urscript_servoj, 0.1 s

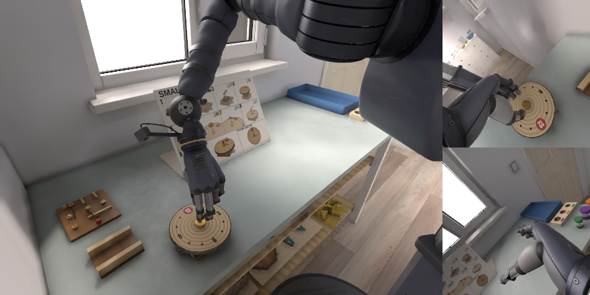R joints -25 32 16 133 66 -38 53, 435 -223 261, 36 88 -30, 92 -39 -3, 96, tips 15 -12 123, 21 106 124, 4 106 125, -13 107 122, -28 104 102. L joints 100 14 139 124 -125 -33 101, 124 434 94, 0 0 -100, 96 27 -1, 34, tips 15 -22 125, 24 -71 125, 6 -71 125, -10 -40 66, -21 -39 59. Torso joints 741. Base. Camera -274 444 497, 84 -13 -52, -15 -99 0
servoj([-0.4335, 0.5597, 0.2823, 2.3194, 1.1526, -0.6672, 0.9285]) # right
rq_move(0) # right
set_thumb([0.015, -0.012, 0.123]) # right
set_index([0.021, 0.106, 0.124]) # right
set_middle([0.004, 0.106, 0.125]) # right
set_ring([-0.013, 0.107, 0.122]) # right
set_little([-0.028, 0.104, 0.102]) # right
servoj([1.7453, 0.2392, 2.4273, 2.1651, -2.1895, -0.5743, 1.7689]) # left
rq_move(165) # left
set_thumb([0.015, -0.022, 0.125]) # left
set_index([0.024, -0.071, 0.125]) # left
set_middle([0.006, -0.071, 0.125]) # left
set_ring([-0.010, -0.040, 0.066]) # left
set_little([-0.021, -0.039, 0.059]) # left
set_torso([0.741])
set_base([0.000, 0.000, 0.0000])

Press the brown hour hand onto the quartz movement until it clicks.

servoj([1.7442, 0.2393, 2.4272, 2.1642, -2.1894, -0.5742, 1.7691]) # left
rq_move(166) # left
set_middle([0.007, -0.070, 0.126]) # left
set_little([-0.022, -0.039, 0.060]) # left
